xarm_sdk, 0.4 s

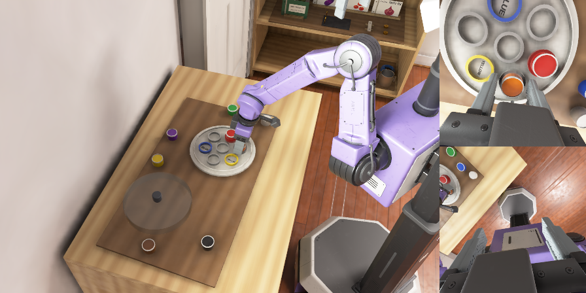R 359 5 450, 0 0 -100, 0 -100 0, 94. L 413 349 46, 12 8 -99, 60 -80 0, 50. Base. Camera -292 965 1096, 53 -40 -75, -60 -80 0
right.set_servo_cartesian([358.9, 5.5, 450.5, 180.0, 0.0, 0.0])
right.set_gripper_position(850)
left.set_servo_cartesian([412.7, 349.4, 45.7, 179.9, -8.2, 36.6])
left.set_gripper_position(449)
base.move(0.0, 0.0, 0.0)

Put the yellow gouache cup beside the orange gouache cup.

left.set_servo_cartesian([416.3, 357.4, 71.6, 180.1, -7.8, 36.6])
